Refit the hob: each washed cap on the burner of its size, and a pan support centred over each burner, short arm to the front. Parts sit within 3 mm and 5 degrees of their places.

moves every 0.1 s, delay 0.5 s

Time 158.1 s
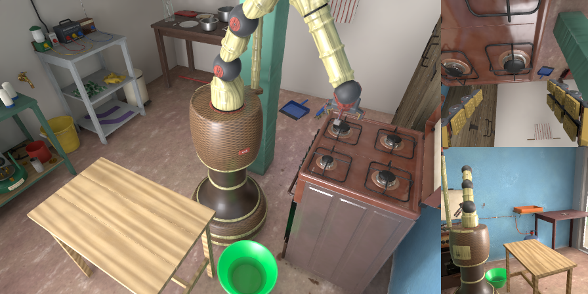C541 R627668492536572559415500552116e549538496

hold
hold
hold
hold
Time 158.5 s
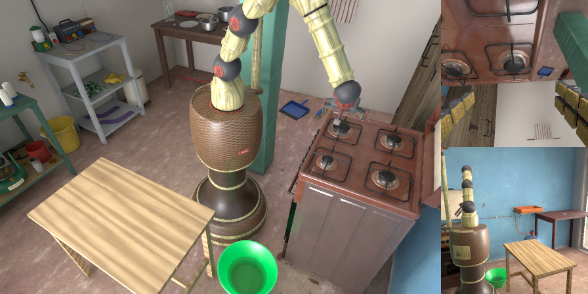C541 R627668492536572559415500552132e549538496

hold
hold
hold
hold
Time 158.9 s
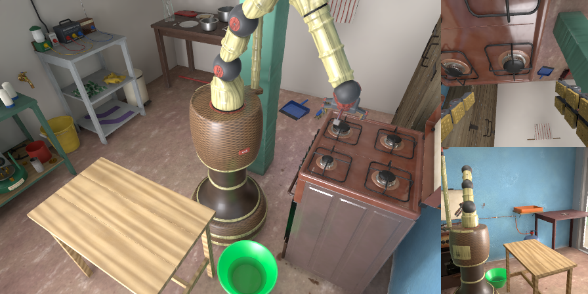C541 R627668492536572559415500552132e549538496

hold
hold
hold
hold
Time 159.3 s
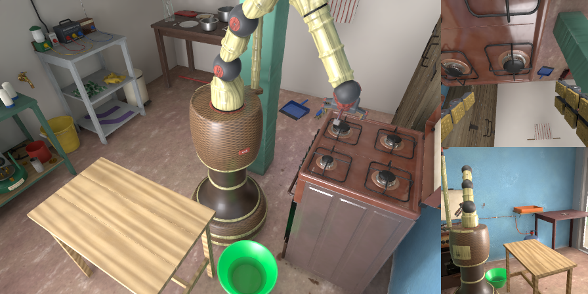C541 R627668492536572559415500552132e549538496

done
